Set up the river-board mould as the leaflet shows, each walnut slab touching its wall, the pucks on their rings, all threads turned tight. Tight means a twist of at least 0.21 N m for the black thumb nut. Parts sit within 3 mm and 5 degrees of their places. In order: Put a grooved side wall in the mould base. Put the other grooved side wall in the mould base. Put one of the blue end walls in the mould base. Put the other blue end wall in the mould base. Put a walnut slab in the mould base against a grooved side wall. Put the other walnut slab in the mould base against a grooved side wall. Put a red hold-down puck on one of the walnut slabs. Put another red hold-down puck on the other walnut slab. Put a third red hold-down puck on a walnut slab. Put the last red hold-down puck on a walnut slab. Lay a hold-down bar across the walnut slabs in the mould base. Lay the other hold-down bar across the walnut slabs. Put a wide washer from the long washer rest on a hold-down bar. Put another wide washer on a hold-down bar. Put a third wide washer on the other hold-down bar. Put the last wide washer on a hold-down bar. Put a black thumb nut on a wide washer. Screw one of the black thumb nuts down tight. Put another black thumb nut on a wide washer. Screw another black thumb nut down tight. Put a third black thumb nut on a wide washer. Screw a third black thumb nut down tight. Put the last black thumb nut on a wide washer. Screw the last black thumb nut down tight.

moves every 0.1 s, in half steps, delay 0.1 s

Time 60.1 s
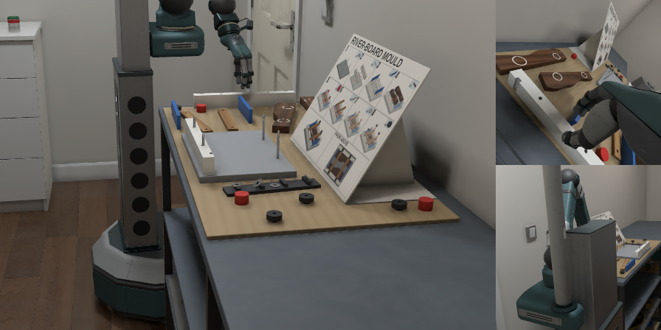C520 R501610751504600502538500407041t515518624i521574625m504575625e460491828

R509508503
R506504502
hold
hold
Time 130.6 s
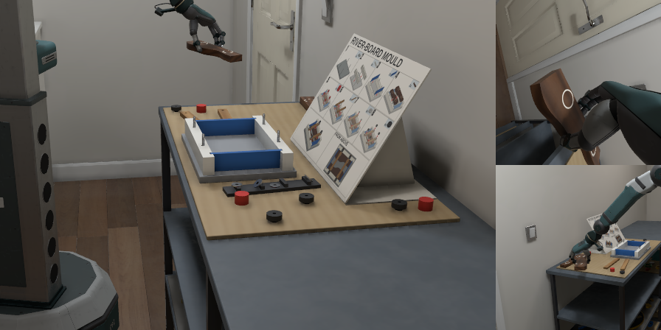C520 R472594802526591468579499562050t515513625i521577625m504577625e370491789

B440494588
B441495586
B441495584
B443495581
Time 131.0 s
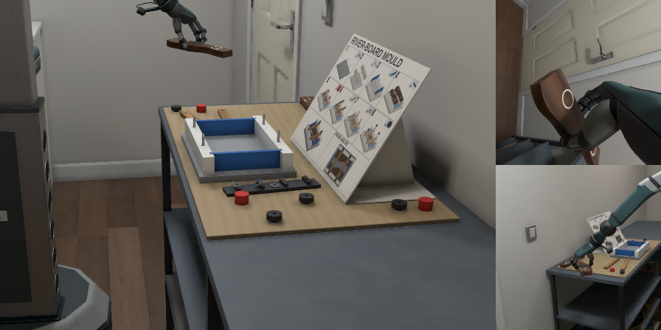C520 R459594814533591476561499580050t515513625i521577625m504577625e364491775

B444495581
Rt499514498i500491499 B447495575
B450496572
B453496567
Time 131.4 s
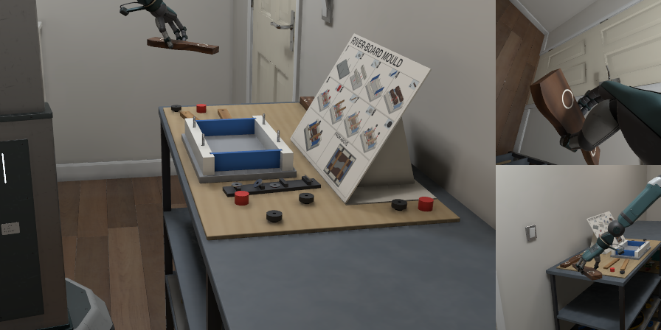C520 R446594820538591483543499590050t515513625i521577625m504577625e361491760

B456496563
B459497558
B463497551
R500500500 B466498545
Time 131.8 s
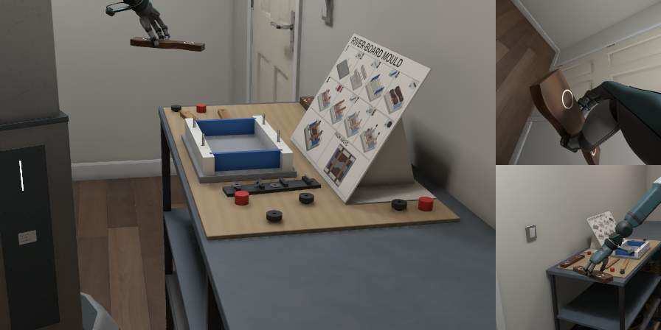C520 R433594823540591491524499597050t515512624i521577625m504578625e361491748

B470498539
R501498499 B475498531
B480499525
B484499519
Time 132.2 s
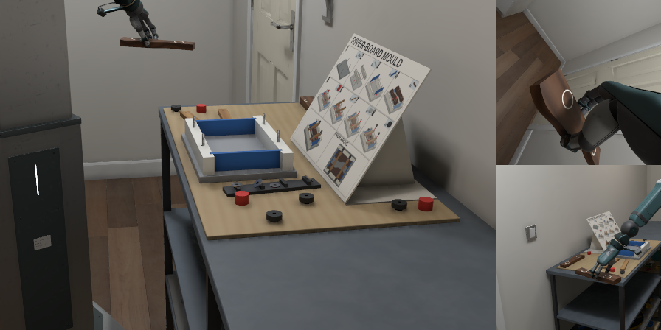C520 R424594824541591496510499599050t515512624i521577625m504578625e363491740

R500500500 B489499514
R501500499 B494499509
B498499503
B499499497
